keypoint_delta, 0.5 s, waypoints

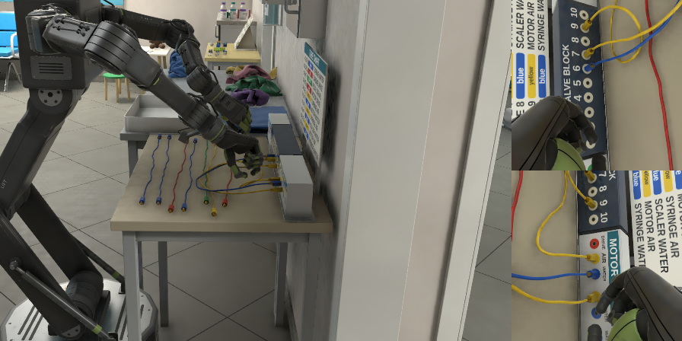R 6 519 1365, 42 81 -41, 71 -1 71, 5, tips 17 32 106, 18 62 108, 6 43 74, -10 40 66, -21 39 59. L -30 520 1782, 35 80 50, -74 -9 67, 6, tips 17 -32 106, 18 -62 108, 6 -43 74, -10 -40 66, -21 -39 59. Base. Camera 597, 1 34 94, 100 -3 0

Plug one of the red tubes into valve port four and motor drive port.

R486512506420502477443502454t500500500i500500500m500500500r500500500l500500500 L489508610427507505448504528t500500501i500500500m500499499l500500500 B500500500
